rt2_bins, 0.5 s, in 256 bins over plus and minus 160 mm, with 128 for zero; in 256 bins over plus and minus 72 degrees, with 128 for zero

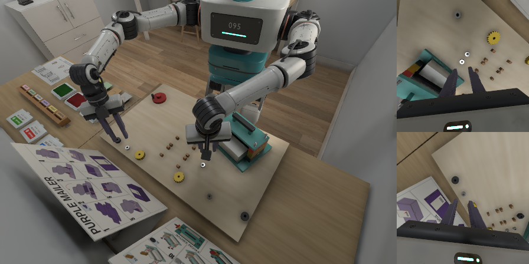R 651 -277 108, 16 14 -98, -68 73 0, 34. L 564 63 106, -19 -10 -98, 47 -88 0, 34. Base. Camera 877 203 681, -52 -29 -81, -42 91 -5

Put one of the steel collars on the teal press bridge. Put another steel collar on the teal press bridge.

0 130 130 98 128 129 128 188 128 130 98 127 127 128 187 128 128 128
